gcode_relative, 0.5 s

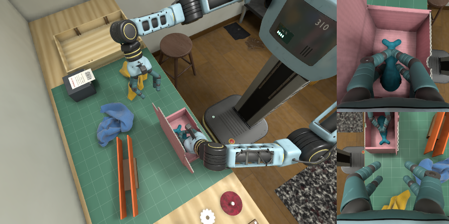R 605 -163 173, 0 50 -87, 100 0 -1, 48, tips 19 -32 131, 19 32 131, -19 32 131, -19 -32 131. L 554 40 41, 5 -61 -79, -100 -9 0, 0, tips 19 2 132, 19 -8 132, -19 -21 130, -19 13 130. Base. Camera 690 191 731, -17 -38 -91, -87 49 -4

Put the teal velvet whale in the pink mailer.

T1 G91 G1 X0.0 Y0.0 Z0.0 A0.0 B0.0 C0.0 S48.7
T2 G91 G1 X-0.9 Y1.1 Z2.1 A0.0 B0.0 C0.0 S40.1
T2 M100 (thumb) 0.0 39.3 5.3
T2 M100 (index) 0.0 -40.9 6.9
T2 M100 (middle) 0.0 -23.5 4.5
T2 M100 (ring) 0.0 31.4 5.4
